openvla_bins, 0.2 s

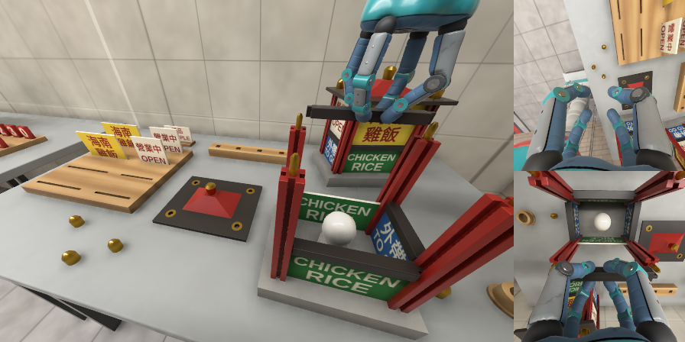R 143 -75 209, 0 82 57, -53 -48 69, 22, tips 0 -17 123, 17 0 123, 0 18 123, -17 0 123. L -338 -121 154, 0 82 57, -33 -53 78, 36, tips 0 25 123, 25 0 123, 0 -25 123, -25 0 123. Base. Head 15 35. Camera 307, 0 -82 -57

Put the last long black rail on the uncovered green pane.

128 132 131 128 128 128 14 128 128 128 128 128 128 128 128 128 128 128 128 128 128 128 128 128 128 73 128 128 128 128 128 128 128 128 128 128 128 128 128 128 128 128 128
